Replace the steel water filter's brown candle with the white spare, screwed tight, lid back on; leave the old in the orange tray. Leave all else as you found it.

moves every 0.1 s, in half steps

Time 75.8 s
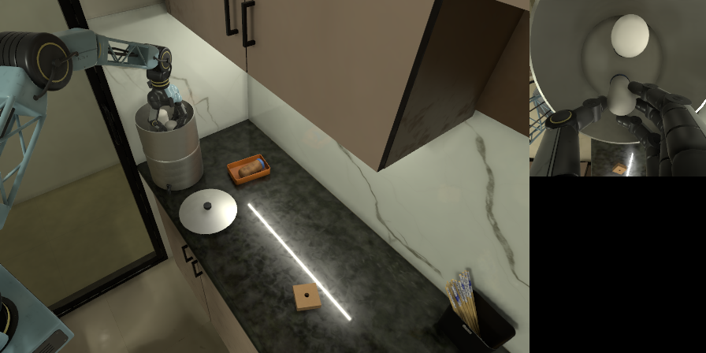C546 R412712519500600501584500555042t500472675i530525678m500538678r470508673e379594420

R503500500499594499500
R503500500499594501500
R506500500499592501500
R506500500500592500500
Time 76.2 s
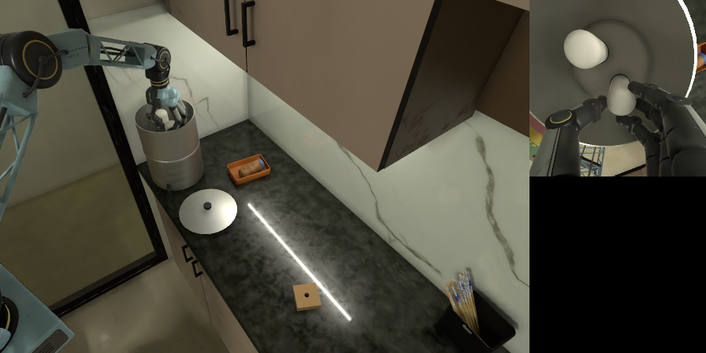C546 R411712520500600500599500488042t500472676i530525678m500538678r470508673e372595422

R504500499499592499500
R504500499499590501500
R506500497499590501500
R506500497500590500500
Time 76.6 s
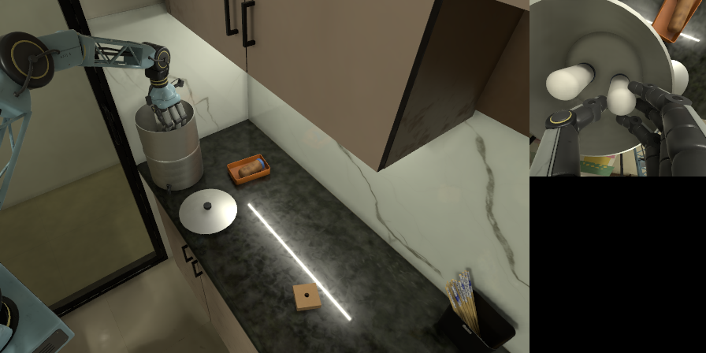C546 R411712521500600500575500434042t500472676i530525678m500537678r470508673e366598424

R506500497500588500500
R506500497499588501500
R506500497499588501500
R506500497500588500500
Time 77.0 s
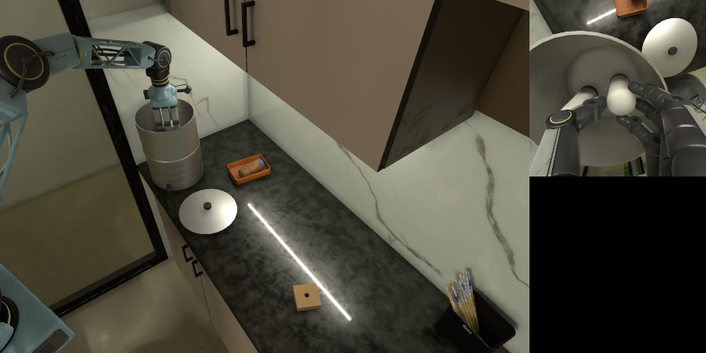C546 R411712522500600500519500402042t500472676i530525678m500537678r470508673e361601426

R504500496500580500500
R504500496500566500500e477512506
R503500494500540500500
R501500493500516500500
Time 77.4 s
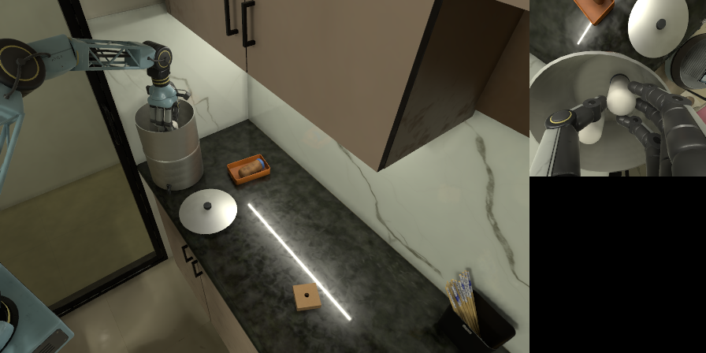C546 R412712523500600500470500405042t500472676i530525678m500537678r470508673e357604428

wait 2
R499498493t500520493i500489496m500486497
R499496493t500505499i500497499m500497500
Rt500499500i500501500m500501500
R499492496r500501500
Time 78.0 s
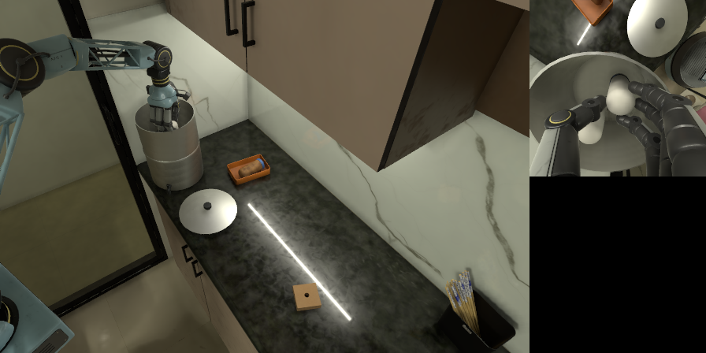C546 R412711523500600500469500405044t500470676i530525678m500538678r470508673e357604428

R497484497t500501499i500501500m500501500r500502500
R497474500500494500500t500501499i500501500m500501500
R496464499500476500500t500498499i500504500m500504500r500504500
R496462499500454500500t500493500i500509500m500508500r500514503
